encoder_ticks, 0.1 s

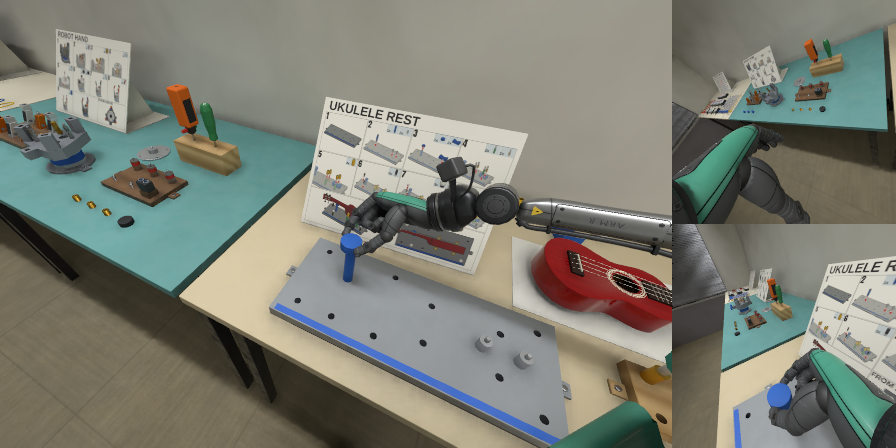R joints 89 93 -97 129 -77 22 -145, 431 -183 136, -3 75 -66, 100 4 0, 21, tips 15 21 124, 15 69 126, 7 45 63, -10 43 57, -22 42 52. L joints 4 90 36 109 89 -85 19, 448 419 325, 0 -1 -100, -100 0 0, 96, tips 15 12 123, 21 -106 124, 4 -106 125, -13 -107 122, -28 -104 102. Torso joints 239. Base. Head -20 36. Camera 139 -30 474, 68 -28 -68, -34 -94 4
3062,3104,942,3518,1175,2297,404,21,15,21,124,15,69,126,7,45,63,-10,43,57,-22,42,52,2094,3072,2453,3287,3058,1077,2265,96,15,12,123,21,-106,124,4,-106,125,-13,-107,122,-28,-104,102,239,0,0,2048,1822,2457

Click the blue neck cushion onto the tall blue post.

3063,3103,942,3515,1180,2298,398,6,16,29,123,16,61,125,7,45,64,-10,42,56,-22,42,51,2094,3072,2453,3286,3058,1077,2265,96,15,12,123,21,-106,124,4,-106,125,-13,-107,122,-28,-104,102,239,0,0,2048,1822,2457
